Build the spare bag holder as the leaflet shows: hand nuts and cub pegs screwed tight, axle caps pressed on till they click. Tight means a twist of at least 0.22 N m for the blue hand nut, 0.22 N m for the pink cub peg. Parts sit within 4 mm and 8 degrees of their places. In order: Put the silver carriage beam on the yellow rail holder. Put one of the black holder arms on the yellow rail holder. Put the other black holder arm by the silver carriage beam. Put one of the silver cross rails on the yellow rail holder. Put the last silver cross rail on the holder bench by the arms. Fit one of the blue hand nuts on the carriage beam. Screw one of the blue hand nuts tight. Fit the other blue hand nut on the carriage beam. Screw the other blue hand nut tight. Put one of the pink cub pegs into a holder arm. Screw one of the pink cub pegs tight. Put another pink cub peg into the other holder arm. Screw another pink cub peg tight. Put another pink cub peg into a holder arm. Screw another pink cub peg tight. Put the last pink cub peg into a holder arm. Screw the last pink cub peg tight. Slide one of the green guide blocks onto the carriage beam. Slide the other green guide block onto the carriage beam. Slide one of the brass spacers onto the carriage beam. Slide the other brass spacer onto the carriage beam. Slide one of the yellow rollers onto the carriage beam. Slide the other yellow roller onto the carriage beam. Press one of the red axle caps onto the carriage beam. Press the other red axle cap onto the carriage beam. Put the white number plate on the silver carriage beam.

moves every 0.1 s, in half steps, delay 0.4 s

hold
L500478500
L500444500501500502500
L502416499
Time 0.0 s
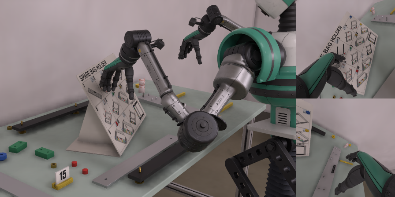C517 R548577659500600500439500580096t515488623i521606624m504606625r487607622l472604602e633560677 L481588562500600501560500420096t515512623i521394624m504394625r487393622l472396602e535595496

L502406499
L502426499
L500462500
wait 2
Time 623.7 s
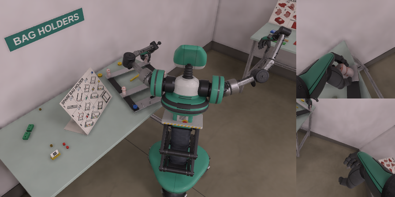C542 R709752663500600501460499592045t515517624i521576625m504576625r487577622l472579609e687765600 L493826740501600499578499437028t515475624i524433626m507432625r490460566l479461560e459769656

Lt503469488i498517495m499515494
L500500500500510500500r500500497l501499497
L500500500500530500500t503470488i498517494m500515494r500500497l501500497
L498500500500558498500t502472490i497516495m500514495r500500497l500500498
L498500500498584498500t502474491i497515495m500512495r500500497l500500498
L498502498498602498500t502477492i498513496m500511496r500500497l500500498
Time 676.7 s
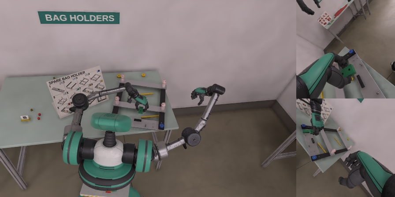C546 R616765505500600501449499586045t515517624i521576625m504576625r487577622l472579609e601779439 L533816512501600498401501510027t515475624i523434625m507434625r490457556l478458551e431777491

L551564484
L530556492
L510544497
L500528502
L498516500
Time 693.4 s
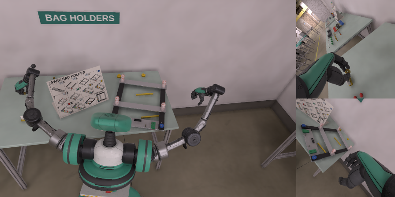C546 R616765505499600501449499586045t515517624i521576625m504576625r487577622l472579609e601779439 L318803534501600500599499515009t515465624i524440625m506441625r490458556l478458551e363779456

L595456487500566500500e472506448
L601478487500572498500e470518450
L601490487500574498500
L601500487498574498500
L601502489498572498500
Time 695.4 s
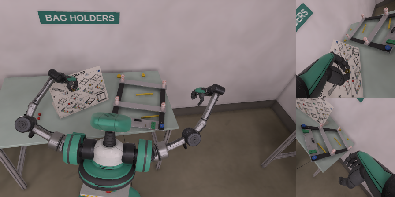C546 R615765505500600501449499586045t515517624i521576625m504576625r487577622l472579609e601779439 L411778520497600500445499417009t515465624i524440625m506441625r490458556l478458551e357779444

L605502489498572498500e548476563
L603500489498572498500e555480564
L603500489498572500500e567478570
L603502487499572510500e587470574
L607502487501572520500i498506498m500503499r499499500e607466575
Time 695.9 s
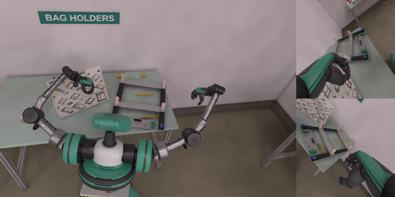C546 R616765505500600501449499586045t515517624i521576625m504576625r487577622l472579609e601779439 L439779516499600500404499473009t515465624i524440625m506441625r490458556l478458551e367773460

L607502485506572528500e623460566
L607500485512572527500e628454547
L605500483516572527500e631458533
L603504481518572525500e630466521
L601510481522572523500
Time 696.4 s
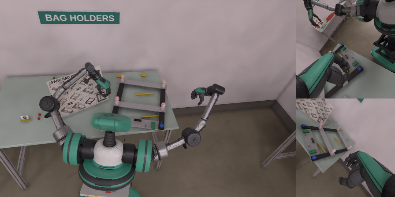C546 R615765505500600501449499586045t515517624i521576625m504576625r487577622l472579609e601779439 L463779513491600502405490530009t515465624i524440625m506441625r490457556l478458551e384767475

L599522481521570517500
L591544484515566509500
L579568487504560502500e565524512
L560588494488548495500e543544519
L542600499473534490500e528566528
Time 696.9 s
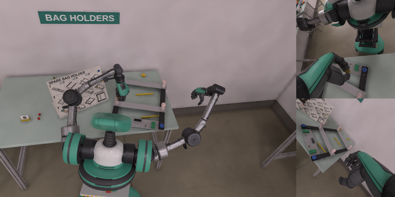C546 R616765505500600501449499586045t515517624i521576625m504576625r487577622l472579609e601779439 L489781510479594528446465576009t515465624i524440625m507441625r490457556l478458551e417758483

L524610504461520489500e516580531
L512612505455510489500e510582527
L502614506457504491500e506584524
L500612504465500492500e501580518
L498600502480500495500e497564512
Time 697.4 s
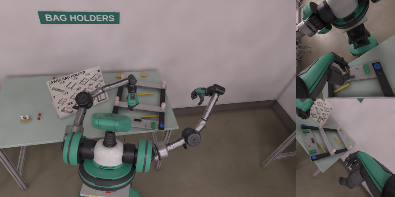C546 R616765505499600501449499586045t515517624i521576625m504576625r487577622l472579609e601779439 L506801507495596527482473595009t515465624i524440625m507441625r490457556l478458551e433767487

L498584500e492546507
L498562498e492530505
L500544498e496520502
L500526500e498512502
L500516500
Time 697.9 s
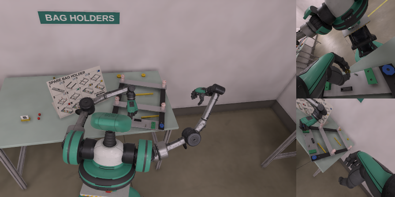C546 R616765505499600501449499586045t515517624i521576625m504576625r487577622l472579609e601779439 L507828507502600498484503599009t515465624i524440625m507441625r490457556l478458551e434786493

hold
L500502500
hold
hold
hold
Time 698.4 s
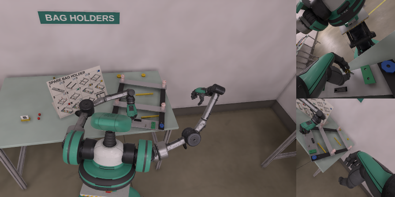C546 R616765505499600501449499586045t515517624i521576625m504576625r487577622l472579609e601779439 L507837507502600498483502599009t515465624i524440625m507441625r490457556l478458551e433792493

L500502500498500502500
L500502502496500504500
L502504500
L502504500
L500506500
L498506500
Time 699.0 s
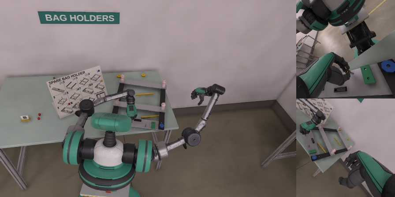C546 R616765505499600501449499586045t515517624i521576625m504576625r487577622l472579609e601779439 L507837507502600498483503599009t515465624i524440625m507441625r490457556l478458551e434792493

L498508498
L500508500
hold
L500502500
hold
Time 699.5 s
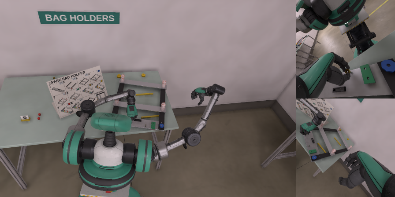C546 R616765505499600501449499586045t515517624i521576625m504576625r487577622l472579609e601779439 L507839507500600496483504599009t515465624i524440625m507441625r490457556l478458551e435793493

hold
hold
L500506500
L500512500
L500516500
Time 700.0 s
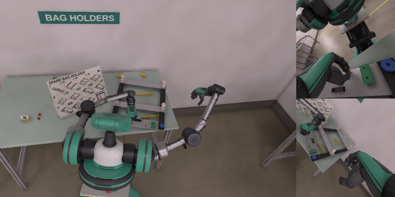C546 R616765505499600501449499586045t515517624i521576625m504576625r487577622l472579609e601779439 L507840507500600496483504599009t515465624i524440625m507441625r490457556l478458551e435794493

L500516498
L500516498
L500516500
L500516500
L500514500
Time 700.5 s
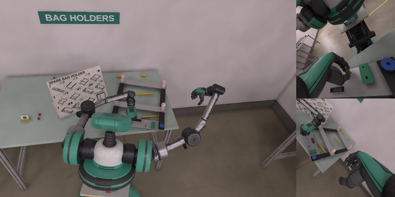C546 R616765505499600501449499586045t515517624i521576625m504576625r487577622l472579609e601779439 L507842507500600496483504599009t515465623i524440625m507441625r490457556l478458551e435795493

L500510500
hold
L500504500
hold
Lt500491498i500506499m499504499
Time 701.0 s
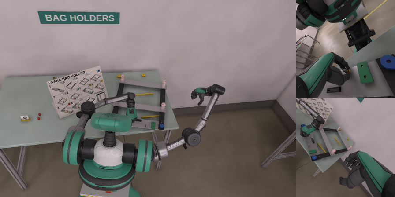C546 R616765505499600501449499586045t515517624i521576625m504576625r487577622l472579609e601779439 L507846507500600496483504599009t515465624i524440625m507441625r490457556l478458551e435797493

hold
Lt500494498i500504499m500503499
L500504500502500500500t500498499i499501499m501500499
L500504500504500498500t500501500i499499500m501499500
Lt500501500i499498500m500498500
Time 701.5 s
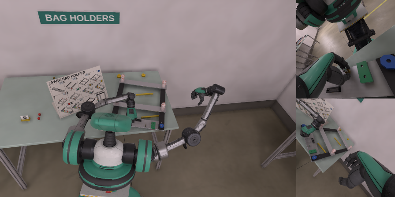C546 R616765504499600501449499586045t515517624i521576625m504576625r487577622l472579609e601779439 L508847507501600496483504599009t515465624i524441626m506441625r490457556l478458551e435797493

L500500500t500502500i499497500m500498500e496492500
L500488500t500502500i500497500m500497500
L500470500500498500500t500506500i500493500m500493500r500501501l500501501
L490448501500492500500t500509500i500491500m500490500r500500503l500500503
L476430504500482500500r500501504l501502505
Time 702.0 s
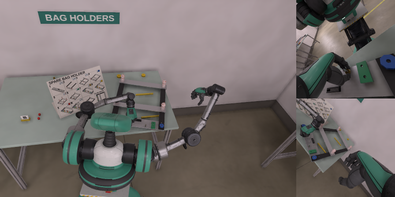C546 R615765504500600501449499586045t515517624i521576625m504576625r487577622l472579609e601779439 L507847507502600498483502599012t515467624i524440625m506440625r490457556l478458551e434797493

L451422509500466500500t500505500l501501503e426464501
L431422515500452498500r501503504l501502504e398462497
L417426518500442498500r500502504e381468488
L413432518500436500500e378472476
L411434516502434502500r500500502l500500502e386470468
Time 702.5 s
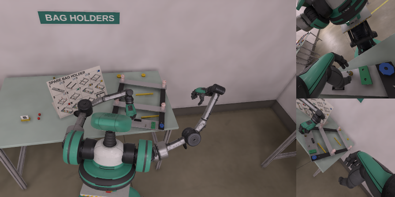C546 R616765505499600501449499586045t515517624i521576625m504576625r487577622l472579609e601779439 L504835508501600498475502597032t514476624i523429625m507429625r490458560l478460555e430792494

L411436516502434506500r500500502e393468457
L409436516502436506500e402468451
L409436518502436504500
L409436520500434500500
L409436518498434498500
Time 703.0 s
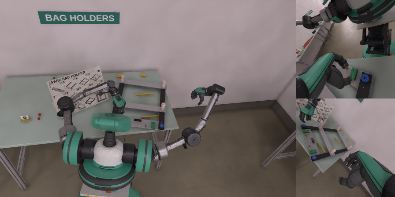C546 R616765505499600501449499586045t515517624i521576625m504576625r487577622l472579609e601779439 L483818513500600500429500571034t514477624i523429625m507428625r490460564l479461559e402784489

L409438518498434494500e429488435
L409436518500436494500e435488432
L409436518500436496500
L409436518500436498500
L409436518500434500500
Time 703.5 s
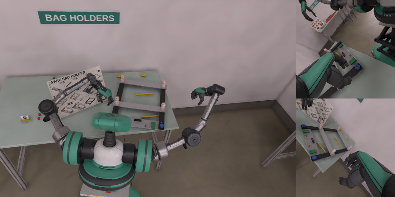C546 R616765505499600501449499586045t515517624i521576625m504576625r487577622l472579609e601779439 L460802518498600500402498520034t514477624i523429625m507428625r490460566l478461559e379778476

L411436518500434500500
L411436518500434502500e481486463
L413438518500438502500e486482465
L431450513500450502500
L455468509500466502500
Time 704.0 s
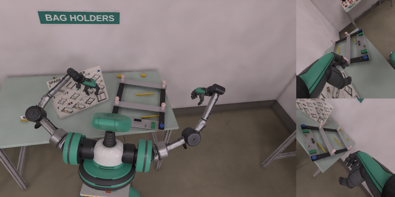C546 R616765505499600501449499586045t515517624i521576625m504576625r487577622l472579609e601779439 L437786523501600499407501463034t514477624i523429625m507428625r490460566l478461559e366776461

L478486506500484502500
hold
L500498500
hold
hold
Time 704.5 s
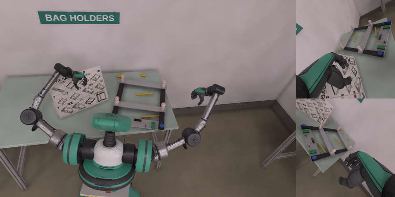C546 R616765505499600501449499586045t515517624i521576625m504576625r487577622l472579609e601779439 L420774527500600500432500427034t514477624i523429625m507428625r490460566l478461559e363773453

B500505497
B500513491
B499522483
B499531476
B500540470
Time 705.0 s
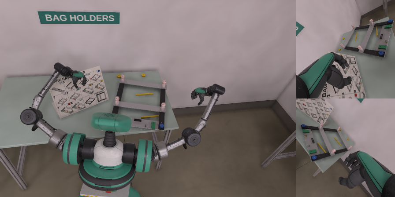C546 R616766504499600501449499586045t515517624i521576625m504576625r487577622l472579609e601779439 L420773527500600500432500427034t514477624i523429625m507428625r490460566l478461559e363773454

B500548464
B500554459
B500560454
B501564451
B501568449
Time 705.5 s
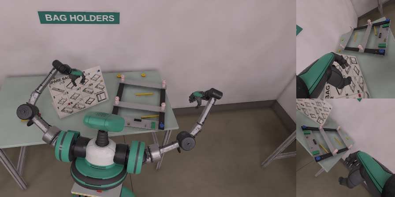C546 R609765494499600501456499590045t515517624i521576625m504576625r487577622l472579609e591779432 L416773532500600500426500433034t514477624i523429625m507428625r490460566l478461559e355773462

B501569448
B501570447
B501568448
B500566450
B500562453
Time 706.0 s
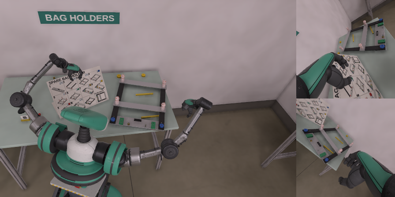C546 R590765473500600501473499596045t515517624i521576625m504576625r487577622l472579609e559779413 L407773546500600500415500447034t514477624i523429625m507428625r490460566l478461559e333773490

B500557456
B500550461
B500543467
B500535474
B500526480
